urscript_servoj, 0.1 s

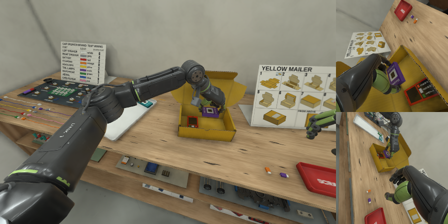R joints 90 83 -61 118 107 -68 -14, 412 -294 220, 20 3 -98, 64 75 16, 37, tips 16 21 125, 20 72 125, 4 72 125, -12 73 122, -27 75 109. L joints 88 17 -77 74 86 -62 -32, 592 -28 123, 32 7 -94, -15 99 2, 43, tips 15 -8 125, 15 -86 125, 6 -44 63, -10 -42 56, -22 -41 51. Torso joints 303. Base. Head 16 39. Camera 104 22 483, 75 22 -63, 28 -96 0
servoj([1.5672, 1.4551, -1.0719, 2.0563, 1.8662, -1.1925, -0.2427]) # right
rq_move(157) # right
set_thumb([0.016, 0.021, 0.125]) # right
set_index([0.020, 0.072, 0.125]) # right
set_middle([0.004, 0.072, 0.125]) # right
set_ring([-0.012, 0.073, 0.122]) # right
set_little([-0.027, 0.075, 0.109]) # right
servoj([1.5409, 0.2958, -1.3378, 1.2868, 1.4935, -1.0755, -0.5621]) # left
rq_move(141) # left
set_thumb([0.015, -0.008, 0.125]) # left
set_index([0.015, -0.086, 0.125]) # left
set_middle([0.006, -0.044, 0.063]) # left
set_ring([-0.010, -0.042, 0.056]) # left
set_little([-0.022, -0.041, 0.051]) # left
set_torso([0.303])
set_base([0.000, 0.000, 0.0000])
set_head([0.2871, 0.6792])

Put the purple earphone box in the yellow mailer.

servoj([1.5678, 1.4543, -1.0716, 2.0572, 1.8658, -1.1925, -0.2411]) # right
servoj([1.5361, 0.2123, -1.3400, 1.1971, 1.4749, -1.0589, -0.5734]) # left
rq_move(182) # left
set_thumb([0.016, -0.028, 0.123]) # left
set_index([0.016, -0.065, 0.124]) # left
set_ring([-0.011, -0.042, 0.057]) # left
set_little([-0.021, -0.041, 0.051]) # left
set_base([0.000, 0.000, 0.0001])
